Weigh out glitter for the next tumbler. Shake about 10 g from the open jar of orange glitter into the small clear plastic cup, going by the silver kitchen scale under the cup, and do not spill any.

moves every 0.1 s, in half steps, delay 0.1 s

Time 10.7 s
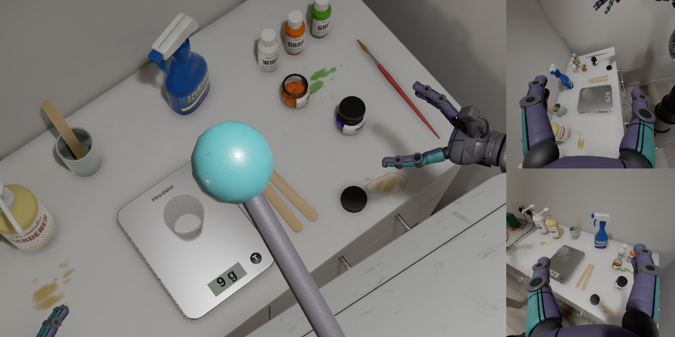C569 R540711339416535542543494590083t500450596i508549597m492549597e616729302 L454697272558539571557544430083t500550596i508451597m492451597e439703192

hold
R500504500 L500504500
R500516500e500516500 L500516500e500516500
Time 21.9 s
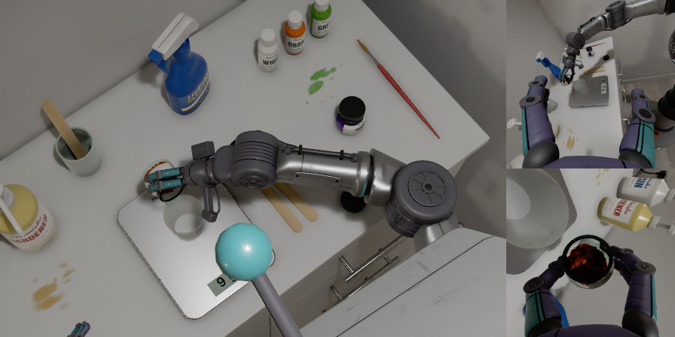C569 R461768341421562504442427464042t500471596i508523597m492525597e549746328 L454721272558539571557543430083t500550596i508451597m492451597e439728192

R498506492529478499500
R497506493526478500500
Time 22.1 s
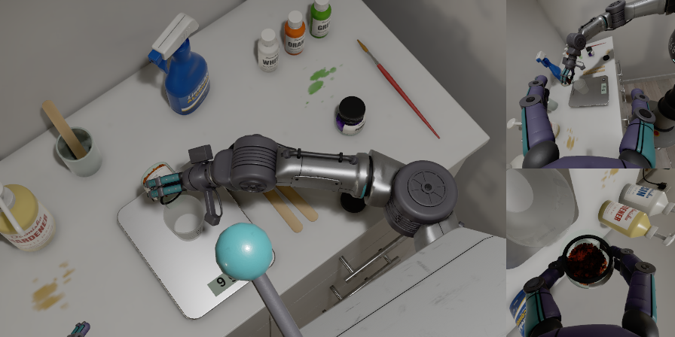C569 R461768341421561504444431454042t500471596i508523597m492525597e549746328 L454721272558539571557543430083t500550596i508451597m492451597e439728192

R496504491526480500500e498508499
R498502492528480501500
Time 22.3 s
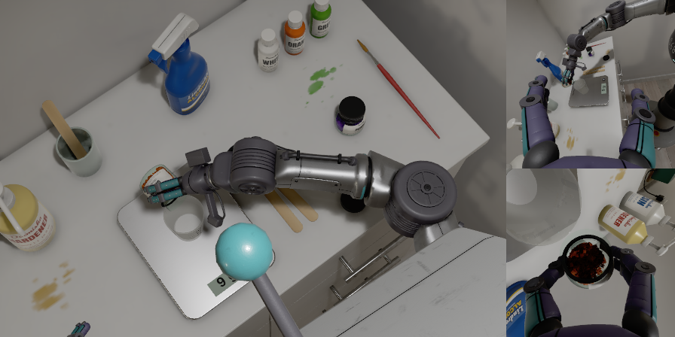C569 R461769340421561504448436444042t500471596i508523597m492525597e549747328 L454721272558539571557543430083t500550596i508451597m492451597e439728192

R498502492528480504500
R500500493526480507500
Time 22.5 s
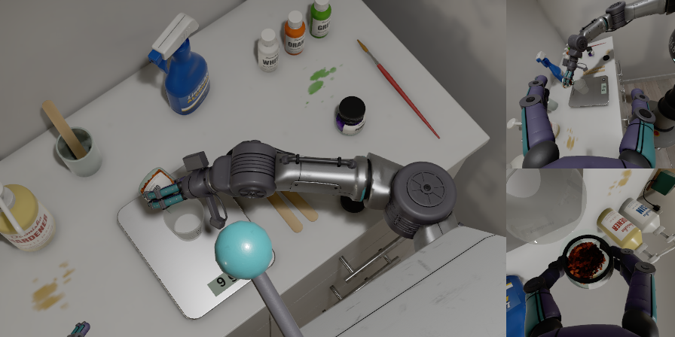C569 R460769339420559504453442433042t500471596i508523597m492525597e550747328 L454721272558539571557543430083t500550596i508451597m492451597e439728192

R500498493525482509500
R494498499520488510500
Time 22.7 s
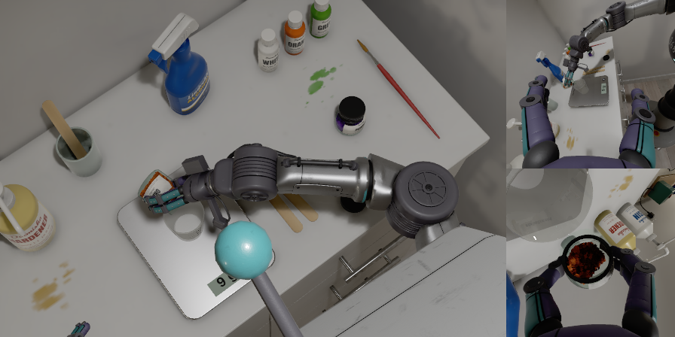C569 R460769338418556504460447425042t500471596i508523597m492525597e551748328 L454721272558539571557543430083t500550596i508451597m492451597e439728192

R491498504514492508500
R508502495509494508500
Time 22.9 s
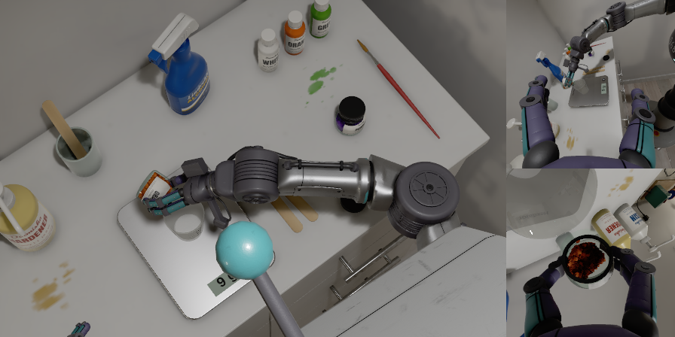C569 R459769339416553504464450421042t500471596i508523597m492525597e550748328 L454721272558539571557543430083t500550596i508451597m492451597e439728192

R524504484506496509500
R509500494506496509500
